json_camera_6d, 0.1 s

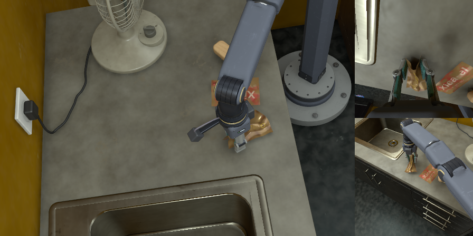R 137 51 1271, 14 46 88, -47 -75 47, 30. Camera 1171, -14 -46 -88
{"arm": {"position": [0.137, 0.051, 1.271], "rotation": [-0.874, 0.473, -0.111, -0.466, -0.750, 0.470], "gripper": 0.030}}

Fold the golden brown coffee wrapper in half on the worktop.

{"arm": {"position": [0.137, 0.051, 1.271], "rotation": [-0.874, 0.474, -0.110, -0.466, -0.750, 0.470], "gripper": 0.022}}
